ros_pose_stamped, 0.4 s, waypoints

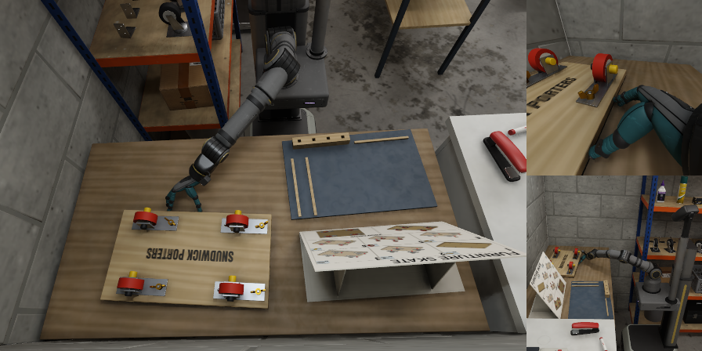R 649 -320 18, 69 -5 -73, -12 -99 -4, 81, tips 12 -9 103, 20 88 105, 5 90 105. Base. Camera 973 -34 890, -44 -4 -90, 1 100 -5
pose: {position: {x: 0.6492, y: -0.3199, z: 0.0176}, orientation: {x: 0.927, y: -0.062, z: 0.370, w: 0.002}}
gripper: {position: 0.0806}
thumb: {thumb_x: 0.0122, thumb_y: -0.0092, thumb_z: 0.1031}
index: {index_x: 0.0200, index_y: 0.0875, index_z: 0.1048}
middle: {middle_x: 0.0053, middle_y: 0.0895, middle_z: 0.1052}
base: {forward: 0.0000, left: 0.0000, turn_left: 0.000}

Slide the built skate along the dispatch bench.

pose: {position: {x: 0.7106, y: -0.3168, z: 0.0173}, orientation: {x: 0.918, y: -0.039, z: 0.395, w: -0.005}}
gripper: {position: 0.0696}
thumb: {thumb_x: 0.0162, thumb_y: -0.0054, thumb_z: 0.1041}
index: {index_x: 0.0275, index_y: 0.0800, index_z: 0.1065}
middle: {middle_x: 0.0048, middle_y: 0.0898, middle_z: 0.1054}
base: {forward: -0.0001, left: -0.0001, turn_left: 0.000}
